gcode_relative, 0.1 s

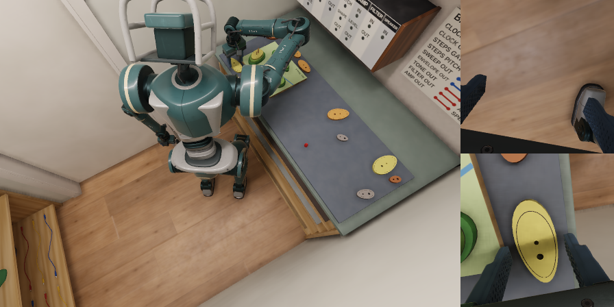R 432 -106 845, 0 0 -100, -58 81 0, 59. L 153 362 340, 0 1 -100, 0 -100 -1, 110. Base. Camera -465 -237 1773, 37 11 -92, 9 -99 -8

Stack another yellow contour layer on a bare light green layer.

T1 G91 G1 X0.0 Y-0.1 Z-6.1
